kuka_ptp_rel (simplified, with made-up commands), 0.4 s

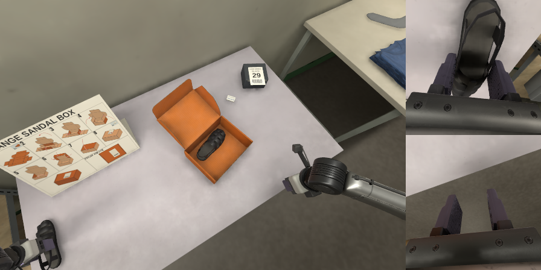R joints 26 74 -61 138 55 -79 43, 279 -318 179, 0 0 -100, 34 -94 0, 40. L joints 52 99 -134 103 49 -12 -109, 50 600 47, -1 0 -100, -58 82 1, 49. Torso joints 480. Base. Head 0 69. Camera 216 0 804, 36 0 -93, 0 -100 0

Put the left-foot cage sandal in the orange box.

R: PTP_REL {A1 0.49, A2 0.15, A3 -0.36, A4 0.08, A5 0.19, A6 0.04, A7 0.05}
L: PTP_REL {A1 -13.22, A2 6.83, A3 15.73, A4 6.68, A5 8.90, A6 -2.22, A7 -9.82}
L: GRIP(34.3)
SET_torso({t1 -1.0})
